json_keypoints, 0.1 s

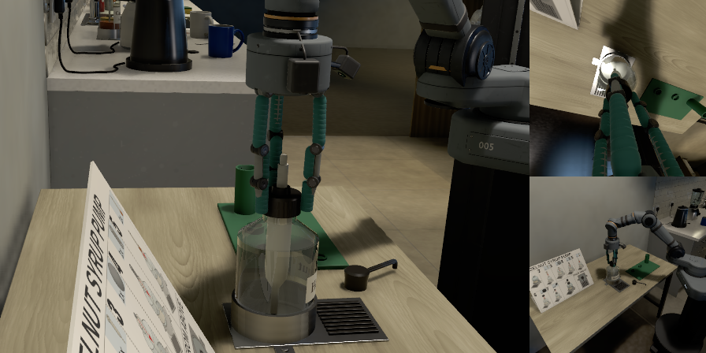R 614 -167 178, -1 0 -100, 25 -97 0, 50. Base. Camera 1375 235 467, -83 -47 -29, -50 86 5
{"arm": {"points": [614.4, -167.5, 297.7, 604.8, -133.1, 177.9, 622.5, -201.2, 177.5]}, "base": [0.0, 0.0, 0.000]}

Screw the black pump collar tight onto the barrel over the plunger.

{"arm": {"points": [613.9, -166.9, 297.7, 620.0, -134.6, 177.5, 605.3, -199.7, 177.9]}, "base": [0.0, 0.1, 0.000]}
